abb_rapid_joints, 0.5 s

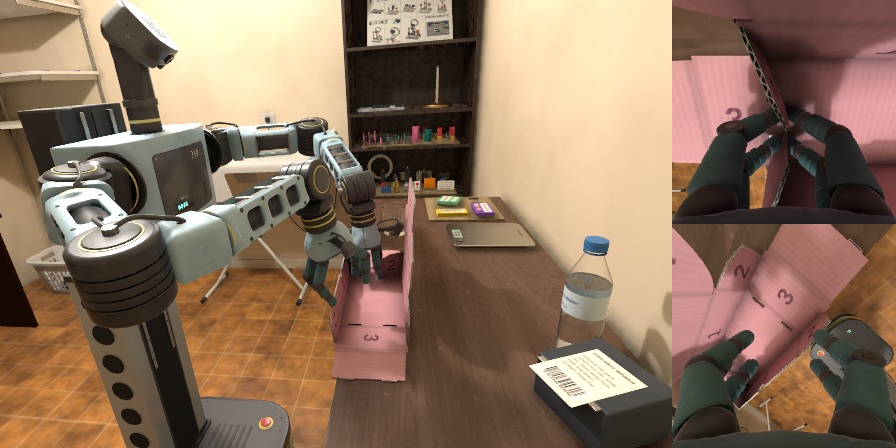R joints 81 47 -81 116 -103 83 30, 462 -116 904, 21 14 -97, -75 -60 -26, 61, tips 19 -39 131, 19 38 131, -19 38 131, -19 -38 131. L joints 92 28 -107 93 -95 71 -23, 502 87 819, 12 0 -99, 0 -100 0, 0, tips 19 8 130, 19 -6 130, -19 -9 130, -19 5 130. Torso joints 632. Base. Camera 566 -741 1270, -16 92 -36, 99 15 -7
T_ROB_R: MoveAbsJ [81.1,47.2,-80.7,115.9,-102.6,82.7,29.6], vmax, fine, tool0;
T_ROB_R: g_MoveTo 60.8;
T_ROB_R: Set_thumb [18.6,-38.6,130.8];
T_ROB_R: Set_index [18.6,38.4,131.2];
T_ROB_R: Set_middle [-18.6,38.1,130.8];
T_ROB_R: Set_ring [-18.6,-38.0,131.0];
T_ROB_L: MoveAbsJ [92.2,27.5,-107.0,92.8,-95.4,71.0,-23.0], vmax, fine, tool0;
T_ROB_L: g_MoveTo 0.0;
T_ROB_L: Set_thumb [19.5,8.2,130.1];
T_ROB_L: Set_index [18.6,-5.9,130.0];
T_ROB_L: Set_middle [-18.6,-9.2,129.6];
T_ROB_L: Set_ring [-18.6,5.2,129.5];
Set_torso [632.0];
Set_base [0.0,0.0,0.0];

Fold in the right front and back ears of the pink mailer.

T_ROB_R: MoveAbsJ [74.4,58.2,-81.0,115.8,-99.3,75.0,53.8], vmax, fine, tool0;
T_ROB_R: g_MoveTo 58.2;
T_ROB_R: Set_thumb [18.6,-37.4,130.8];
T_ROB_R: Set_index [18.6,37.7,131.2];
T_ROB_R: Set_middle [-18.6,37.3,130.8];
T_ROB_R: Set_ring [-18.6,-37.2,131.0];
T_ROB_L: MoveAbsJ [91.0,27.2,-107.7,92.5,-96.4,69.6,-22.3], vmax, fine, tool0;
T_ROB_L: Set_thumb [19.0,-2.1,125.2];
T_ROB_L: Set_index [18.6,9.1,122.6];
T_ROB_L: Set_middle [-18.6,8.5,122.7];
T_ROB_L: Set_ring [-18.6,-8.9,122.9];
Set_torso [631.2];
Set_base [0.0,0.1,0.0];
